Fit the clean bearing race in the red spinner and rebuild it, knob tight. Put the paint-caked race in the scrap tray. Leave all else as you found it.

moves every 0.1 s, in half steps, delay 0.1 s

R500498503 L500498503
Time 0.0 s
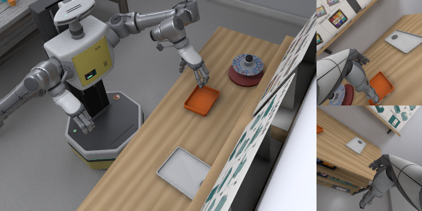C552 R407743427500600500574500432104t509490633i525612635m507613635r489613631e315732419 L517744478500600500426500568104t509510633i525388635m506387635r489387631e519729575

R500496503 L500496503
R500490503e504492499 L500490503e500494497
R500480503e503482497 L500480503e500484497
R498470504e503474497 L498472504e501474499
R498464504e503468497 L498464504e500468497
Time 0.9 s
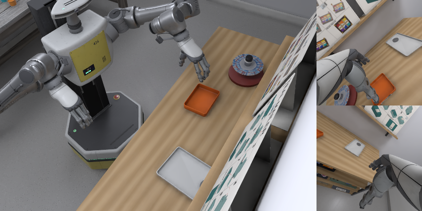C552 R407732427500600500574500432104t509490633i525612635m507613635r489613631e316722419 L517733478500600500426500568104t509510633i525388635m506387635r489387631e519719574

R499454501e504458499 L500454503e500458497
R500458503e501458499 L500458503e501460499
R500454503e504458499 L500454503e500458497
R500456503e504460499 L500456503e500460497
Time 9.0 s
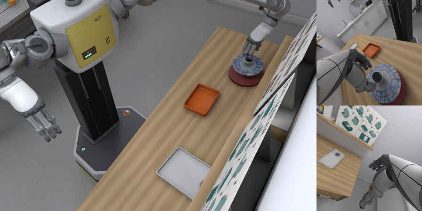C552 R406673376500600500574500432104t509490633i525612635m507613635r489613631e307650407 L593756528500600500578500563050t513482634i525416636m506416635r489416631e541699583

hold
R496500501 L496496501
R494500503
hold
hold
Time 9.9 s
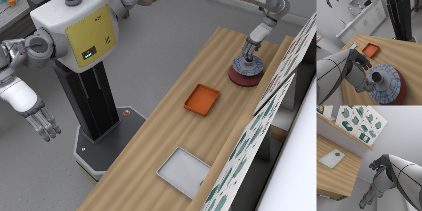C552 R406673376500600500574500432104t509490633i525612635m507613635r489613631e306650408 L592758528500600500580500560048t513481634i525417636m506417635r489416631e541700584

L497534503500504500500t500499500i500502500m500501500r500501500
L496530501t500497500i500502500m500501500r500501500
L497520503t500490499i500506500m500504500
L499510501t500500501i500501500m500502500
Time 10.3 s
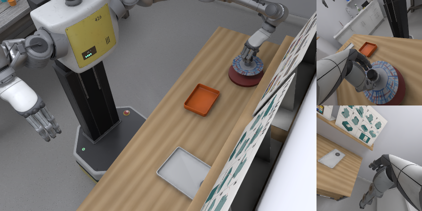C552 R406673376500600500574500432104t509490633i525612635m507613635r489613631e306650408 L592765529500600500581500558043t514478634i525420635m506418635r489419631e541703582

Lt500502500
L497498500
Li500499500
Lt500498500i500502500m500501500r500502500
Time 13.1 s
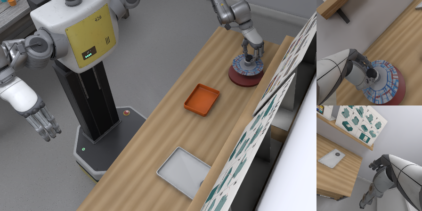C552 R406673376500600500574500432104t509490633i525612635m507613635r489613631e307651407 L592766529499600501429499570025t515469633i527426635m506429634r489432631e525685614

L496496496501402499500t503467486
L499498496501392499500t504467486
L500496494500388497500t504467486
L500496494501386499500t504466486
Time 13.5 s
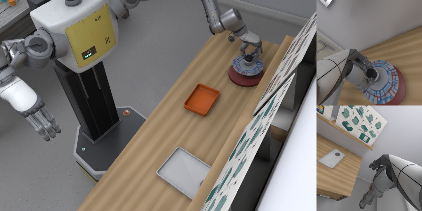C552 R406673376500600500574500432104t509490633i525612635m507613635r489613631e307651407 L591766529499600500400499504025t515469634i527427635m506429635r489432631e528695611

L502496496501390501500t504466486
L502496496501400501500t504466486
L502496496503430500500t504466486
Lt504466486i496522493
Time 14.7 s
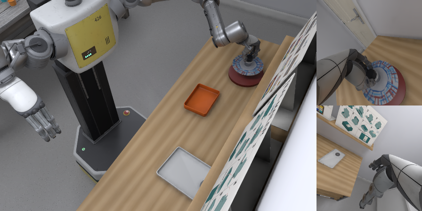C552 R406673376500600500574500432104t509490633i525612635m507613635r489613631e307651407 L591766528500600500417500445029t515472634i526425636m505428635r489432631e535712595

L499498501500594500500t500500499i500498500m500498500r500497500
L497498503499598501500t499505500i500495500m500494500r500493500
L497498503499600501500t499505500i499496500m501494500r500491500
L498498504497600500500t499505500i499498500
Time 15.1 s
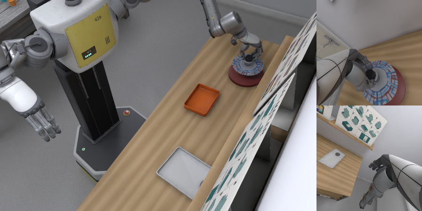C552 R406673376500600500574500432104t509490633i525612635m507613635r489613631e306650408 L591766528499600501401499510036t514475634i526422636m505424635r489427631e529700608

L500498506497598500500t500501500m501499500
L500498506497588500500e494440505
L501496504497578500500m500501500
L501496504499570501500
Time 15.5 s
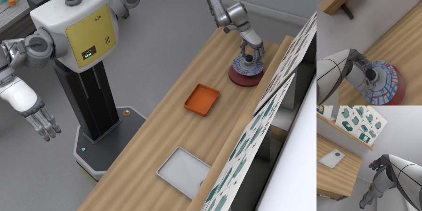C552 R406673376500600500574500432104t509490633i525612635m507613635r489613631e306650407 L591766528500600501429499571040t514477634i525421636m506421635r489421631e525687615

L500498503499566501500
L501496501500566500500
L500496500500570500500
L497496500501580501500
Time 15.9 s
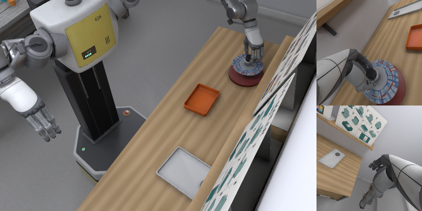C552 R406673376500600500574500432104t509490633i525612635m507613635r489613631e306650408 L592766529501600501471499596040t514477634i525421636m506421635r489421631e527684611

L497498500500592503500
L499498499500598503500e542562425
Re503506494 L499498499501600501500
L497498500501602501500e544546395
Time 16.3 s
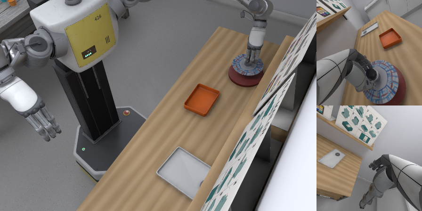C552 R406673376500600500574500432104t509490633i525612635m507613635r489613631e306649408 L592766529501600499536500593040t514477634i525421636m506421635r489421631e534695602

Re506510492 L496500498503600503500
L496496498504568502500
L496498501504528502500
hold
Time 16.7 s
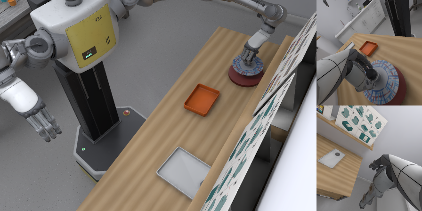C552 R406673376500600500574501432104t509490633i525612635m507613635r489613631e306650408 L592766528501600499581500559040t514477634i525421636m506421635r489421631e541702583

hold
hold
hold
L497500500
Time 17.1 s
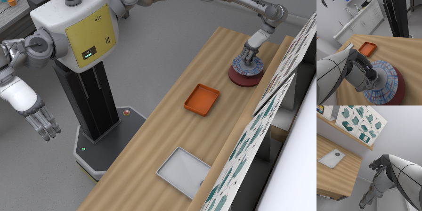C552 R406673376500600500574500432104t509490633i525612635m507613635r489613631e306650408 L592766529500600500581500558040t514477634i525421636m506421635r489421631e541702582

L499500501
hold
hold
hold
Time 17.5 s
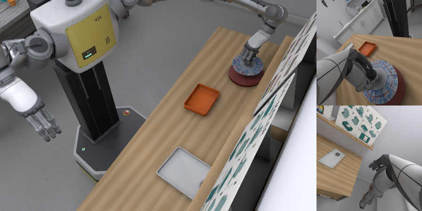C552 R406673376500600500574500432104t509490633i525612635m507613635r489613631e306650408 L592766529500600500581500558040t514477634i525421636m506421635r489421631e541702582

L497498500500498500500i499503499m500501500r500502500
L497498500500494500500t501496500i499506499m500504500r500505500
L497498503500486500500t501493501i500506500m500508501r500505500
L497498503499474499500t502491500m500506500r500505500
L497498503499450499500t501496500i500498500m500505500r500505500e484486550
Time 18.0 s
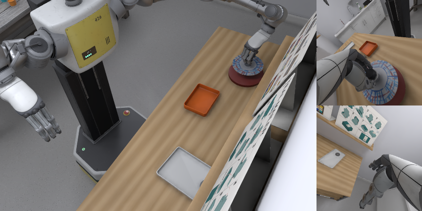C552 R406673376500600500574500432104t509490633i525612635m507613635r489613631e306650408 L592766528500600500578500562033t515474634i525425635m506425635r489425631e541702583

R497498503 L498500504500426500500t500494499i499504499m500503499r500506500
L497500503500410500500t502481495i498512497m500506498
L497498503499402499500t503469489i498520495m500510496e461450587
L497498503499402499500t504465486i498521493m500512495
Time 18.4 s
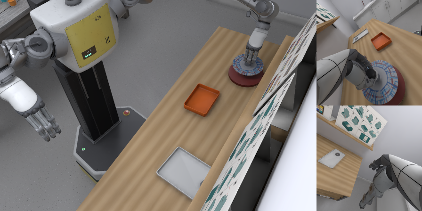C552 R406673376500600500574500432104t509490633i525612635m507613635r489613631e306649408 L592766529500600501540499591028t515471634i525426635m506427636r489431631e536697598

L497498503499404499500t503466486m500512495r500501500
L496498501499414499500t503469488m500512496
L497498500499424499500t503470489i498519494
L497498500499430499500t502472489m499511496
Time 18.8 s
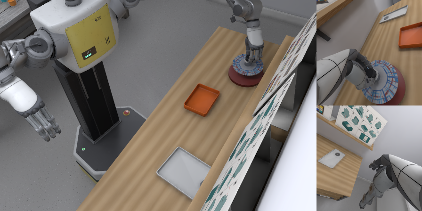C552 R406673376500600500574500432104t509490633i525612635m507613635r489613631e306651407 L592766529500600502481498598026t515469634i525426635m507427635r489433631e528685610

L496498498499432499500t502473490i497517495
L496498498499432499500t502475492i497516496m499510497
L496498498499426499500t502477492i498515496m500509497
L497498497499414499500t502477492m500508497
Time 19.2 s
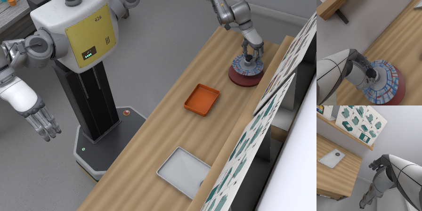C552 R406673376500600500574500432104t509490633i525612635m507613635r489613631e307651407 L591766529499600501430499572026t515470634i525427635m506428635r489433631e526683614

L497498497499404499500t502478493i498514496
L499498496500402500500t501478493
L500498497500402500500t502477493i498514496
L500498497501402499500t502476492
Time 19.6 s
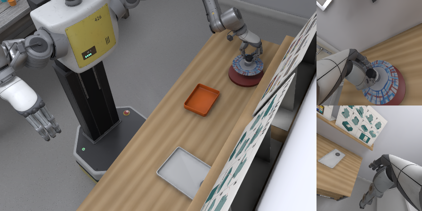C552 R406673376500600500574500432104t509490633i525612635m507613635r489613631e307651407 L591766529499600500401499514027t515470634i525427635m506428635r489433631e528693611

L500498497503400500500t502475492i499514496
L500498497501402501500t502475492
L500496497503418500500t502475492
L500496497503454500500t502475492
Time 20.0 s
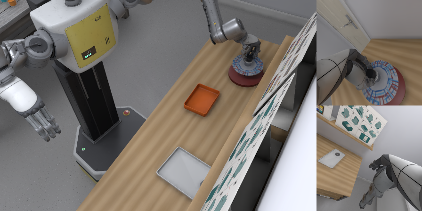C552 R406673376500600500574500432104t509490633i525612635m507613635r489613631e307651407 L591766528500600499412499453027t515471634i525428635m506429635r489433631e535706597

Lt502475492
Lt502475492m501507498
Lt501476492
L499498501500500500500t501476492
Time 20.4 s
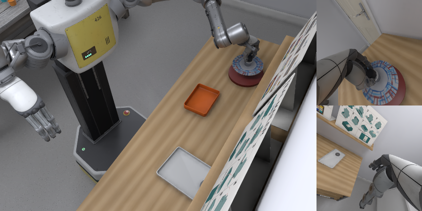C552 R406673376500600500574500432104t509490633i525612635m507613635r489613631e306651407 L591766528500600500429500430026t515471634i525428635m506429635r489433631e536710592

Lt501476492
Lt501476492
Lt501476492
L500498500500502500500t501483495i498510497m500505498
L501498499500508503500t500495499i500503499m500502499
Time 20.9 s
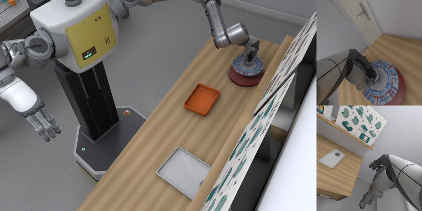C552 R406673376500600500574500432104t509490633i525612635m507613635r489613631e306651407 L591766528501600500429500430026t515470634i526427635m507428636r489433631e536710592

L501498499500522503500t500501500i500499500m500499500
L501498499501550501500r500499500
L500498500500574500500i500499500m500499500r500498500
L497498503499590501500t500500499i500499500m500499500
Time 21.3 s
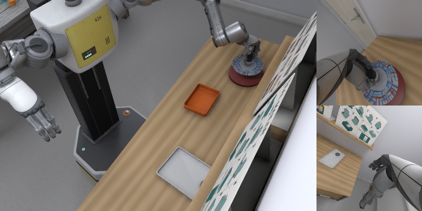C552 R406673376500600500574500432104t509490633i525612635m507613635r489613631e306651407 L591766528500600500417500444030t515473634i525426635m507427636r489433631e535708596

L496498504499598501500t500502500i500496500m500497500r500496500e468436568
L496498504499600501500t499505500i500495500m500494500r500492500
L498498504499600501500m500495499r500490500
L498498504499600501500t500502500i500499500m500498500r500493500
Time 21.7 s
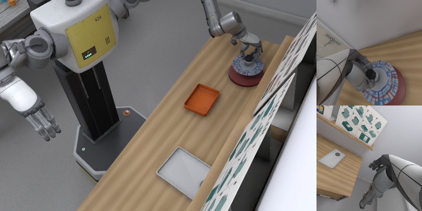C552 R406673376500600500574500432104t509490633i525612635m507613635r489613631e306651408 L591766528500600501400499508035t514475634i525423635m507424636r489428631e529695610

L498498504497596500500
L500496503497584500500i499501500m500501500e497456500
L504496504497574500500
L504496504497568500500
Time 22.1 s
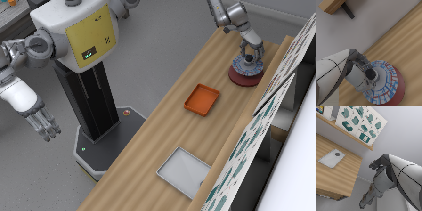C552 R406673376500600500574500432104t509490633i525612635m507613635r489613631e306651407 L591766528500600502428499570039t514477634i525422635m507421636r489421631e525685614

L501498501500568500500
L499496499500568500500
L499496499499572501500e522546474
L497496500500584503500
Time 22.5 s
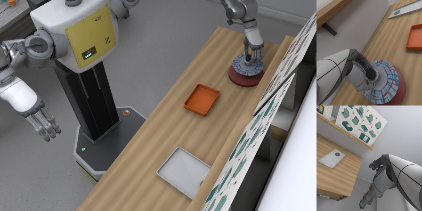C552 R406673376500600500574500432104t509490633i525612635m507613635r489613631e306651407 L592766529501600501470499595039t514477634i525422635m507422635r489421631e528684610

L497498500500596503500
L499498499500600503500
L499500499501600501500
L497498500501602501500
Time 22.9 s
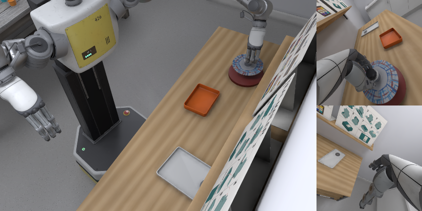C552 R406673376500600500574500432104t509490633i525612635m507613635r489613631e306651408 L592766529501600500535500594039t514477634i525422635m507422635r489421631e535696600

L494496500503590503500
L494496500504552502500
hold
hold
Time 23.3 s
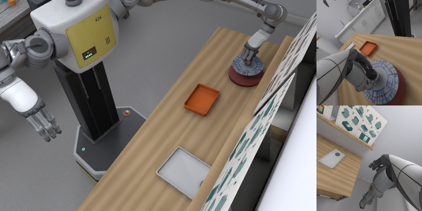C552 R406673376500600500574500432104t509490633i525612635m507613635r489613631e306650408 L592766528501600499581500559039t514477634i524422635m507422635r489421631e541703583

L498498504
hold
hold
L497498500500498500500t500498500i500503500m500503500r500503500
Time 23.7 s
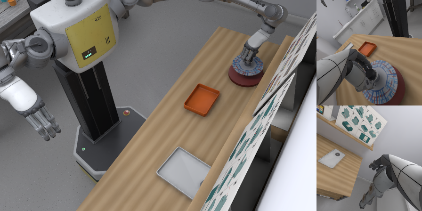C552 R406673376500600500574500432104t509490633i525612635m507613635r489613631e306650408 L592766529500600500581500558039t514477634i524422635m507422635r489421631e541703582

L497498500500494500500t501494500i500506500m500506500r500505500
L497498503500486500500t501491500i500505500m500505500r500505500e498490510
L497498503500472500500t501496500i501500500m500505500r500505500
L497498503500448500500t500501500i500502500m500501500r500506500
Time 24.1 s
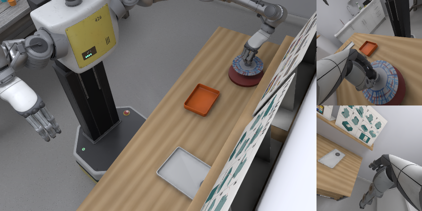C552 R406673376500600500574500432104t509490633i525612635m507613635r489613631e306651408 L592766528500600500580500561032t515474634i525425636m507426635r489425631e541702584

L498498504499426499500t501488497i499509498m500505499
L498498504499412499500t502474491i498517495m500508496
L498498504499404499500t504465486i498521493m499512495
L499498501499400499500t503468487e461440570
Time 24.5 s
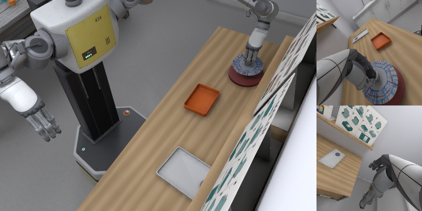C552 R406673376500600500574500432104t509490633i525612635m507613635r489613631e306651407 L592766529500600501548499588029t515471634i525426636m507426636r489431632e535698598

L499496501499402499500t503468488i497522493m499513496r500501500
L499496501499412499500t503468488
L499498501497424497500t503469488i497521493
L499498501497432497500t502471489i497520494m500512496
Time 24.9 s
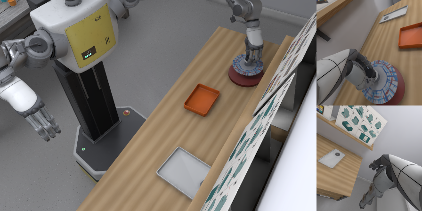C552 R406673376500600500574500432104t509490633i525612635m507613635r489613631e306651407 L592766529500600502480498598026t515469633i526427635m506426635r489432631e528686610

L499498501499432499500t502472489i497518494m500511496
L499498501499428499500t502474491i497517495e493524513
L499498499499422499500t502475492m500510497
L500498500499412499500t502475492i498517495
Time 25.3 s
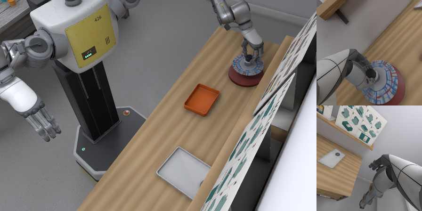C552 R406673376500600500574500432104t509490633i525612635m507613635r489613631e306651407 L591766529499600501430499571027t515470634i525427635m507427635r489432631e525684614

L500498500499404499500t501476492i498516495
L500498500499402499500t501476492
L500498500501402499500t501476492m499509497
L500496500503402500500t501476492i498515496e537562432
